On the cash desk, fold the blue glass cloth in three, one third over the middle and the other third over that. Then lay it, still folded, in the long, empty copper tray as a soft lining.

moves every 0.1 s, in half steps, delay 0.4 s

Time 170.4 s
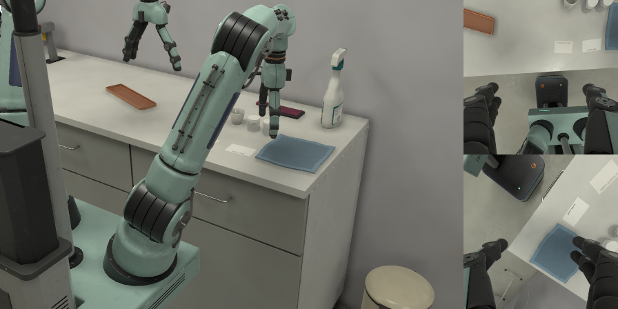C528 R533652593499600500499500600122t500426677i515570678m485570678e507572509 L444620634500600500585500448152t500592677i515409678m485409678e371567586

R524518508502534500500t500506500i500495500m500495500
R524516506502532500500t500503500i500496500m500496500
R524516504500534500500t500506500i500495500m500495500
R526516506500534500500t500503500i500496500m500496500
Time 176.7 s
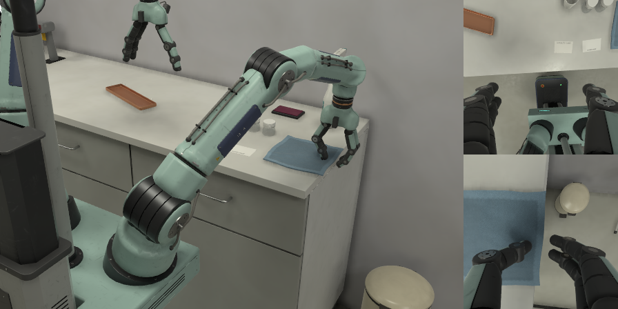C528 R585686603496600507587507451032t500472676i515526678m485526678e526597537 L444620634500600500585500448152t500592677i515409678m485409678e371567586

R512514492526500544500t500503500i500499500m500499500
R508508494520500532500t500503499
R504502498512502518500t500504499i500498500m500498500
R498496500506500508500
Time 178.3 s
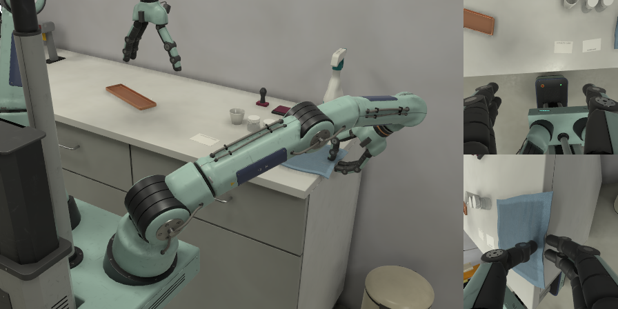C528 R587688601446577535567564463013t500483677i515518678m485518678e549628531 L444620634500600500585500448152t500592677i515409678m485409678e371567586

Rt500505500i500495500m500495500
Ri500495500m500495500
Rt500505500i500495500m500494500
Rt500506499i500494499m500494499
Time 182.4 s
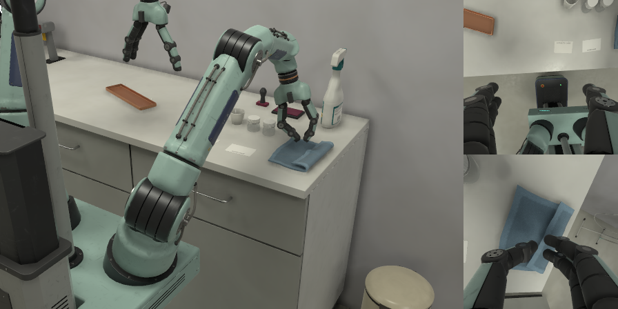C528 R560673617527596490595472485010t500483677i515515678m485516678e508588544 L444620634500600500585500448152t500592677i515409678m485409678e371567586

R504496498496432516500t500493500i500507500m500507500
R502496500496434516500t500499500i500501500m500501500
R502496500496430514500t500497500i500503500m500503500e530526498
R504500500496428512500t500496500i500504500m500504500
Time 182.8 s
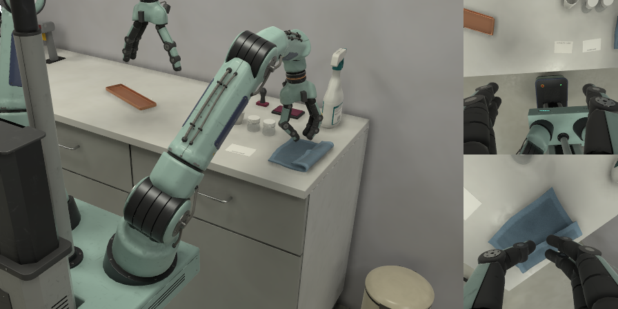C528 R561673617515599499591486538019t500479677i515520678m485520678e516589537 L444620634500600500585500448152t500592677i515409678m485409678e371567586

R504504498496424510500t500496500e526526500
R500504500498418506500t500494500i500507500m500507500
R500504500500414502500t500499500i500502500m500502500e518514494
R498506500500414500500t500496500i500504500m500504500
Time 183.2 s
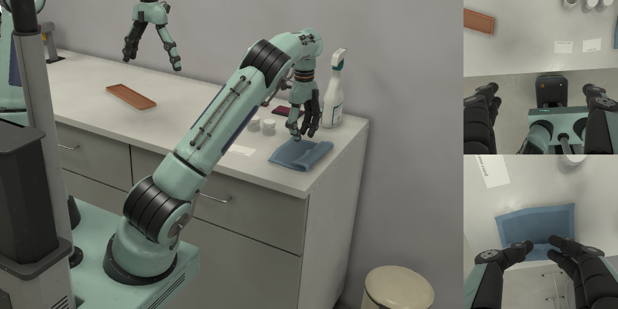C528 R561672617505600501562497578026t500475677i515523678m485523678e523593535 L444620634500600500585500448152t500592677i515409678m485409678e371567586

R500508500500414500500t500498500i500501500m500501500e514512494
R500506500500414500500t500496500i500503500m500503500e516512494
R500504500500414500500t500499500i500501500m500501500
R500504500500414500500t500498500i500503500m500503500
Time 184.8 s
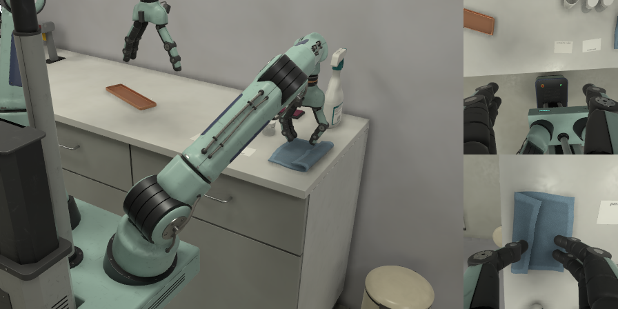C528 R561676616500600500413500550047t500465677i515534678m485534678e532600533 L444620634500600500585500448152t500592677i515409678m485409678e371567586

R500514498500522500500
R500506498500540500500
R502504500500564500500
R502502500500582500500
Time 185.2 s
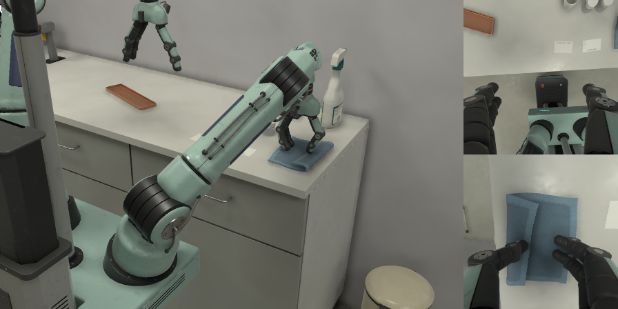C528 R559683615503600498415503552047t500465677i515534678m485534678e533601532 L444620634500600500585500448152t500592677i515409678m485409678e371567586

R504502498500590500500
R504502496500592500500e500502506
R506502496500592500500
R506502496500592500500
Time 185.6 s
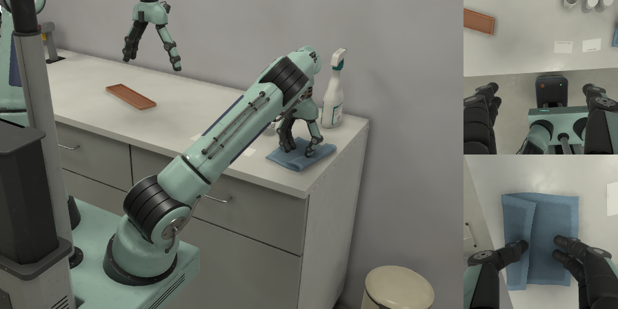C528 R559685615503600498427504568047t500465677i515534678m485534678e532601533 L444620634500600500585500448152t500592677i515409678m485409678e371567586

R508502496500592500500
R508502496500590502500t500499500
R510502494500590502500
R512502492500592500500i500500501e502498496
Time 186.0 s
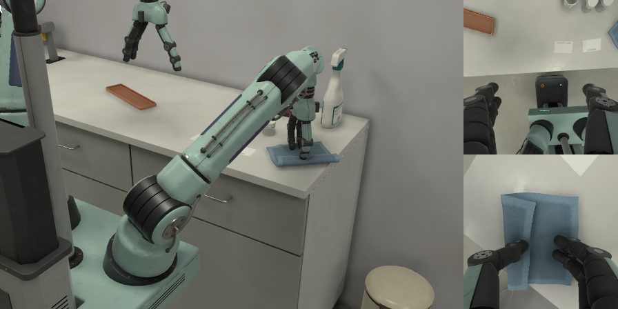C528 R560685615500600497492504600046t500465677i515534678m485534678e531601534 L444620634500600500585500448152t500592677i515409678m485409678e371567586

R512502492500592500500e504498494
R512502492500592500500i500501501e502496494
R514502490500592500500m500500499
R514502488500592500500
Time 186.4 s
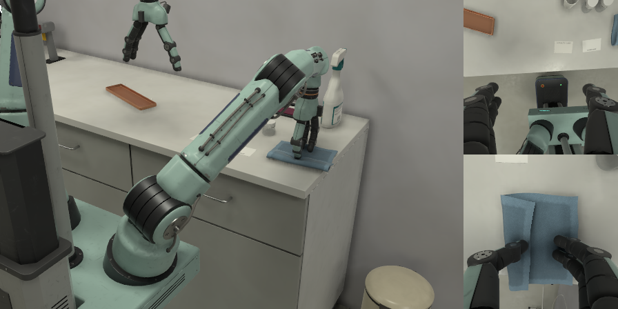C528 R562685614497600497555504584047t500465677i515534678m485534678e531600535 L444620634500600500585500448152t500592677i515409678m485409678e371567586

R516502488500592500500
R516502488500592500500i500502500
R516502490500590500500m500500501
R516502490500586500500
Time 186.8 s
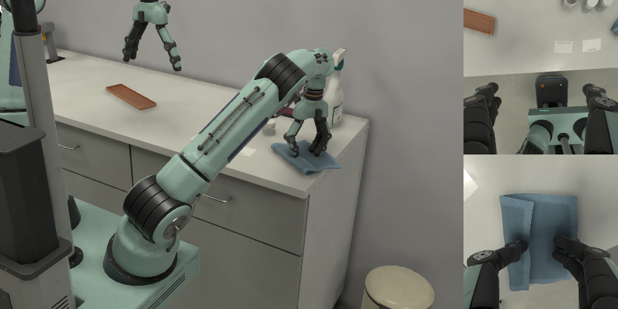C528 R564685612496600499595504532047t500464677i515533678m485534678e531599533 L444620634500600500585500448152t500592677i515409678m485409678e371567586

R516500490500570500500e500496494
R512494492500546500500
R510486494500526500500i500502500m500501500
R508476494t500501500
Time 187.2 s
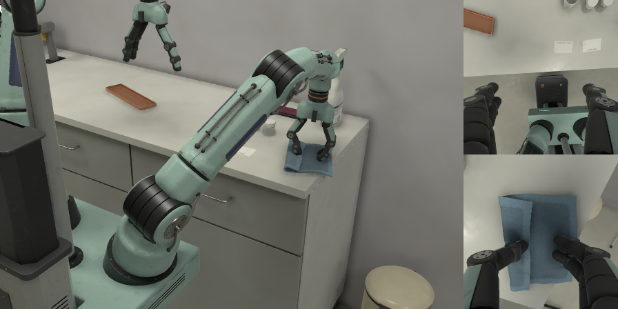C528 R567685610496600502594504467047t500464677i515533678m485534677e529597532 L444620634500600500585500448152t500592677i515409678m485409678e371567586

R512474492500500500500t500501500i500499500m500499500
R520482486498494500500t500505499i500495499m500495499
R528490480498490498500t500501500i500499500m500499500
R532496478498488498500t500504500i500497500m500497500
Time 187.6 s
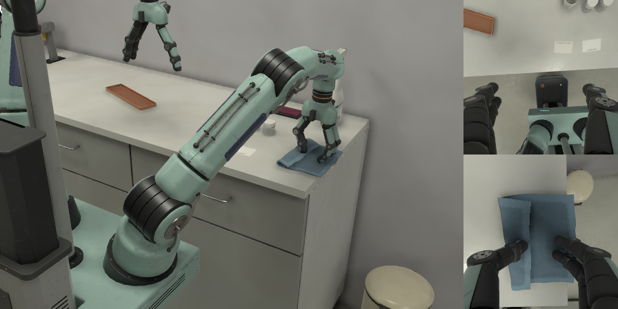C528 R570684608497600503575504434047t500464677i515534678m485534678e529596531 L444620634500600500585500448152t500592677i515409678m485409678e371567586

R534496476498488496500t500504500i500496500m500496500
R532498478498488496500t500504500
R528498480498490498500t500504500i500495500m500496500
R520500484498492500500t500503499i500497499
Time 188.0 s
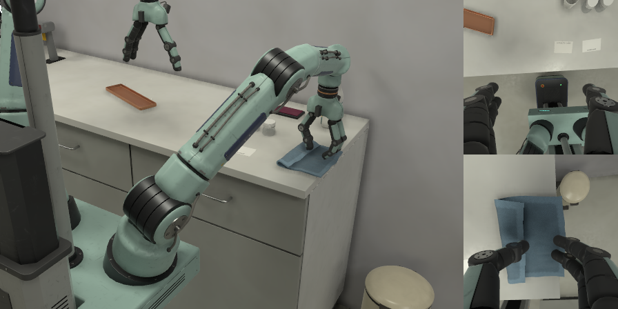C528 R574680606497600502577503437042t500467676i515532678m485531678e529596530 L444620634500600500585500448152t500592677i515409678m485409678e371567586

R512500492t500509497i500493498m500493498
R504500498500498498500t500500501i500499500m500499500
Rt500503500i500497500m500497500
Rt500496502i500502501m500502501
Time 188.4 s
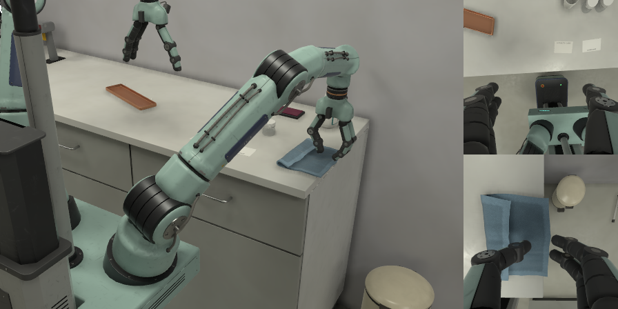C528 R581679601499600501582501443035t500471676i515529678m485528678e531597529 L444620634500600500585500448152t500592677i515409678m485409678e371567586

Ri500501501
R502502500
R502506500
R502514500
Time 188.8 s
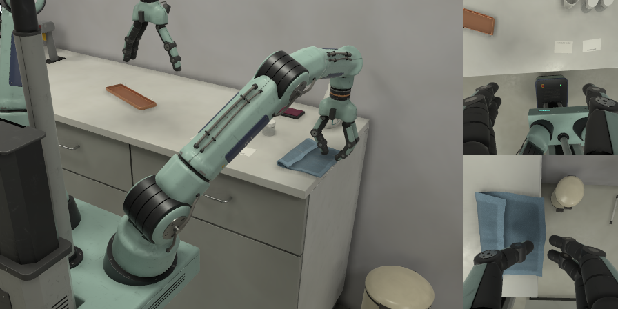C528 R582679600500600500584500445028t500475676i515525677m485524677e531597528 L444620634500600500585500448152t500592677i515409678m485409678e371567586

R504526502500502500500
R506530500500502502500
R506524498502502504500
R508518496508502514500
R510514492520500528500
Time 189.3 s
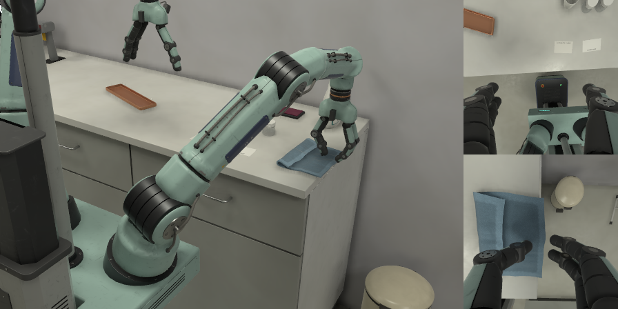C528 R583681600500600500584500445031t500473677i515526678m485525678e532597529 L444620634500600500585500448152t500592677i515409678m485409678e371567586

R516516490528500540500
R518516488532500546500
R516516490534500548500
R514516490534500548500
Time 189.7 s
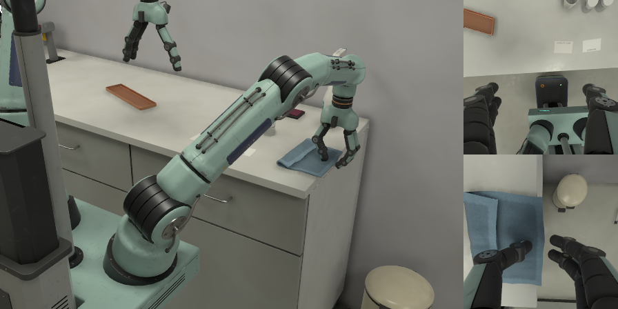C528 R584686600495600502583505444031t500473677i515526678m485525678e534601529 L444620634500600500585500448152t500592677i515409678m485409678e371567586

R510512492530500540500t500502500i500499500
R506506496522500528500t500505499i500497499m500498500
R500498500512500514500t500503500i500497500
R496496502504500506500t500503499
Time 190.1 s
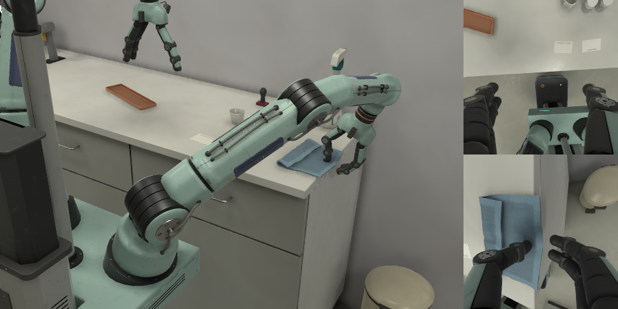C528 R586688599469593520577536448031t500472677i515526678m485525678e546614523 L444620634500600500585500448152t500592677i515409678m485409678e371567586

R496494502t500508497i500494498m500494498
R496496502t500502500i500498500m500498500
R496494502t500503501i500496500m500496500
R496494502t500501502m500498501
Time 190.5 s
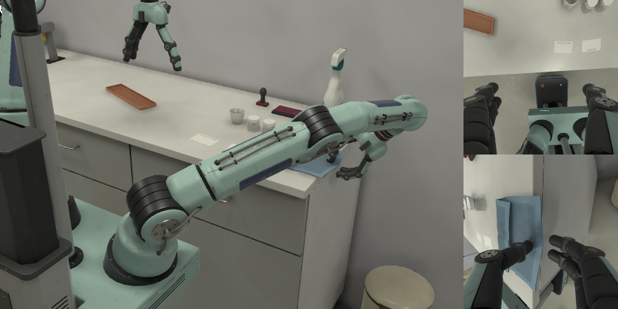C528 R587690598447577535564564457027t500475676i515524678m485524678e553627521 L444620634500600500585500448152t500592677i515409678m485409678e371567586

R496496504t500503501i500496501m500497501
R496496504t500504500i500496500m500496500
R496496504t500505500i500495500m500496500
R496494502t500505500i500495500m500495500
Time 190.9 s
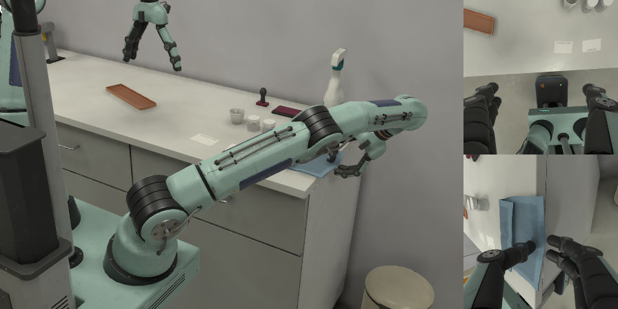C528 R587689598446577535564564457020t500479676i515521677m485521677e552626522 L444620634500600500585500448152t500592677i515409678m485409678e371567586

R496496502t500505500i500495500m500496500e502500492
R496496502t500505500i500495500m500495500
R498498500t500505500i500495500m500495500
Rt500505500i500495500m500495500
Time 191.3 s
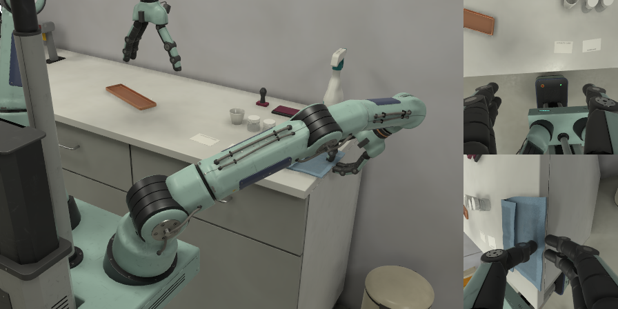C528 R586688599447577535564564457011t500483677i515516678m485517678e552625522 L444620634500600500585500448152t500592677i515409678m485409678e371567586

R500498500t500505500i500495500m500495500
R500498500t500506500i500494500m500495500
Rt500502499i500493499m500494500
Ri500492498m500493499
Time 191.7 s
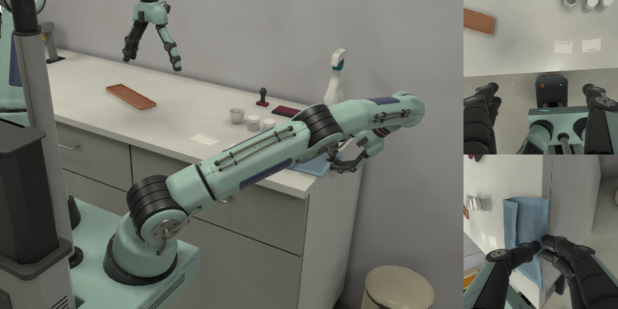C528 R585687599447577535564564457000t500489677i515511678m485512678e552625521 L444620634500600500585500448152t500592677i515409678m485409678e371567586

Rt500510496i500491496m500493497
Rt500519492i500487494m500489494
Rt500526487i500481490m500484491
Rt500526486i500480490m500482491
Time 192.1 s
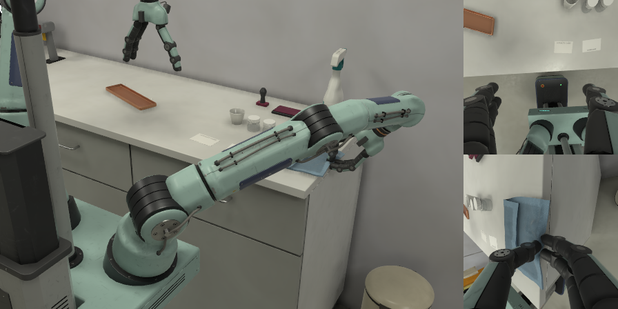C528 R585687599446577535564564457000t500490678i515510680m485509679e552625521 L444620634500600500585500448152t500592677i515409678m485409678e371567586

R498498500498500496500
R496496502494500490500t500525487
R494490504486500478500
R490484506474500464500
R486478510466500452500
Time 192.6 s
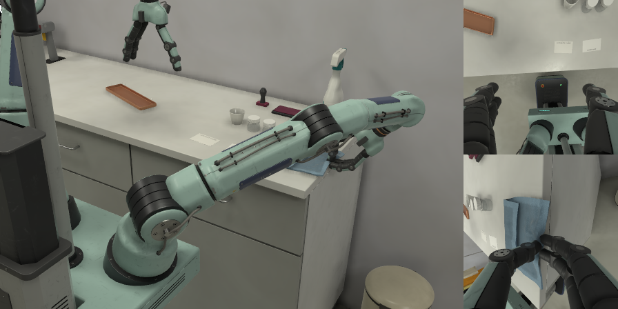C528 R585687599447577535564564457000t500491678i515508679m485508678e552625521 L444620634500600500585500448152t500592677i515409678m485409678e371567586

R484478512460500444500
R482478512459500440500
R478480514461500440500
R474480518461500442500
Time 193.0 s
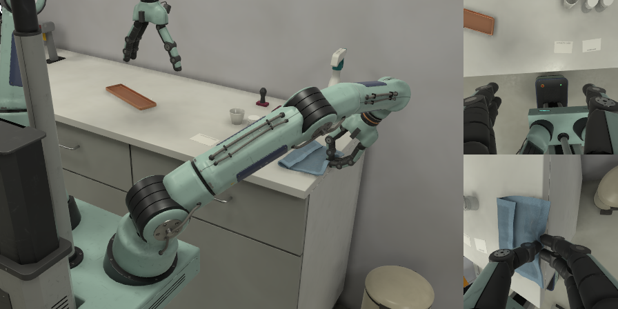C528 R584685600463590524574544450000t500491678i515508680m485508679e547615521 L444620634500600500585500448152t500592677i515409678m485409678e371567586

R470482522462500446500
R466486526464500448500
R462488526468500454500e435496569
R458488530472500462500e443506566
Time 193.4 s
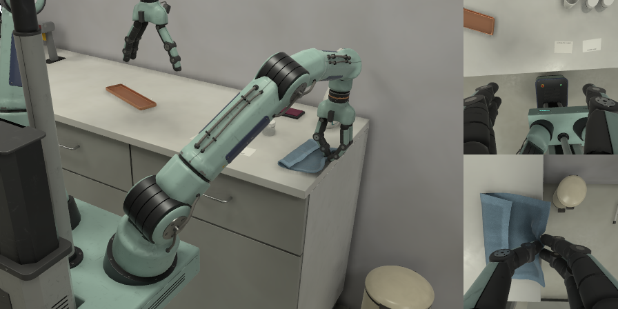C528 R581681602504600498583496444000t500491678i515509680m485508679e532598529 L444620634500600500585500448152t500592677i515409678m485409678e371567586

R454492534480500472500
R452498536486500482500
R454508532490502490500
R462516526494500494500
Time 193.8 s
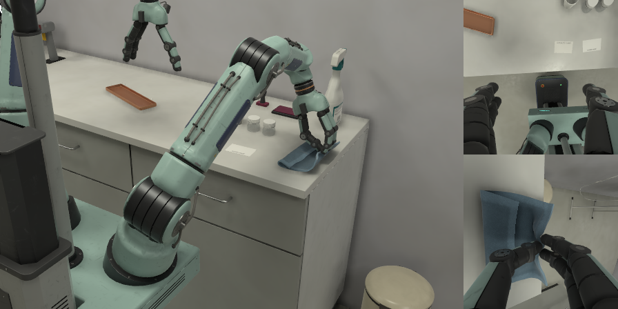C528 R575678606537590476574455450000t500492677i515509680m485508679e517593542 L444620634500600500585500448152t500592677i515409678m485409678e371567586

R470520520498500496500
R478516514t500523488i500480490m500483491
R486510510t500514492i500488493m500489494
R492504506t500505497i500494496m500495497
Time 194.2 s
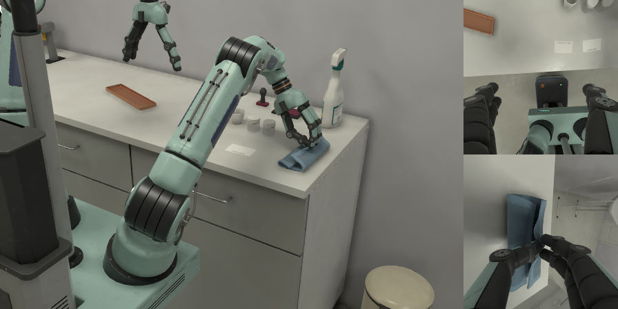C528 R565678613548582468568442454000t500492677i515509680m485508679e507595553 L444620634500600500585500448152t500592677i515409678m485409678e371567586

R492496504t500496499i500502498m500502499
R490490506t500498500i500499499m500500499
R486484510500500502500t500494500i500502499m500503500
R486482512502500506500t500496500
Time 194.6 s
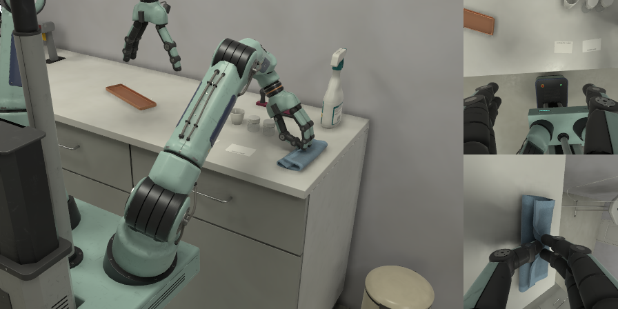C528 R561681616549581467567441454000t500492677i515509680m485509678e505597556 L444620634500600500585500448152t500592677i515409678m485409678e371567586

R490480508508500510500t500493500i500506499m500506500
R494482504512500516500t500498500i500502500m500502500
R498484500516500522500t500497500i500505500m500504500
R500486500518500524500
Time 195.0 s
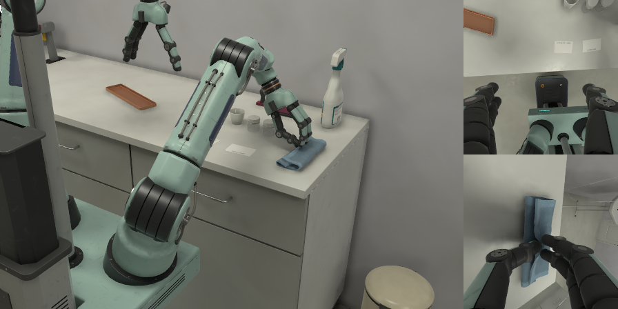C528 R559678617548582468568442454000t500488677i515510678m485510678e504597557 L444620634500600500585500448152t500592677i515409678m485409678e371567586

R502484498518500526500t500495500i500506500m500506500
R502486498516500524500t500498500i500502500m500502500
R506490496514500520500t500496500i500504500m500505500
R508494494512500518500t500498500i500502500m500502500
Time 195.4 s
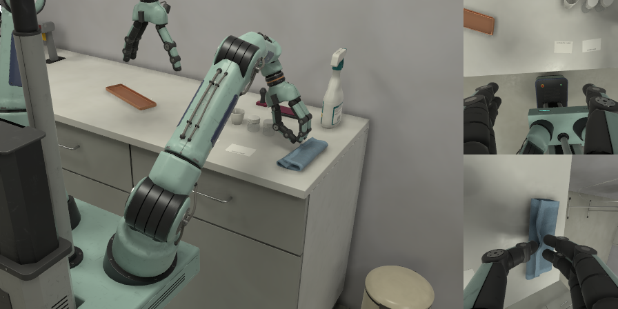C528 R557675618537590475574455450009t500483676i515515678m485514678e506595553 L444620634500600500585500448152t500592677i515409678m485409678e371567586

R512498490512500516500t500495500i500505500m500506500
R516500488510500514500t500498500i500502500m500502500
R516500488510500512500t500495500i500505500m500505500
R516502490508500512500t500498500i500502500m500502500
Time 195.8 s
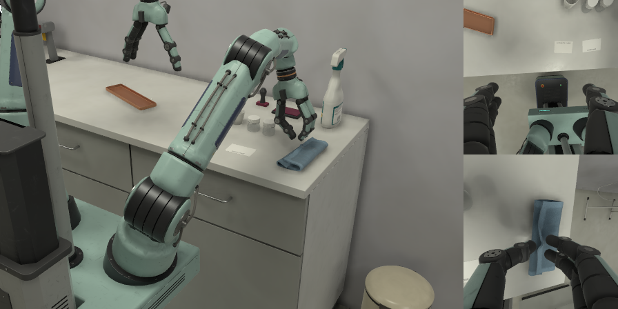C528 R557673618522596485580473446017t500480676i515519678m485519678e512593546 L444620634500600500585500448152t500592677i515409678m485409678e371567586

R516500488508500512500t500495500i500505500m500505500
R516500488510500514500t500498500i500502500m500502500
R514498490510500512500t500495500i500505500m500505500
R514500490508500510500t500498500i500502500m500502500
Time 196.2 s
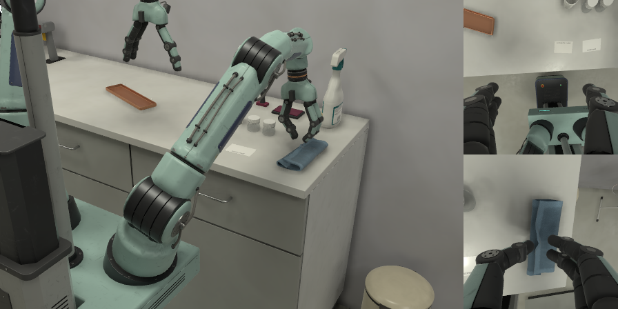C528 R560673616512599492582485445025t500475677i515523678m485523678e517592541 L444620634500600500585500448152t500592677i515409678m485409678e371567586

R510500494506500508500t500495500i500505500m500505500
R506500496t500493500i500507500m500507500
R502500498t500490500i500510500m500510500
Rt500491500i500509500m500509500
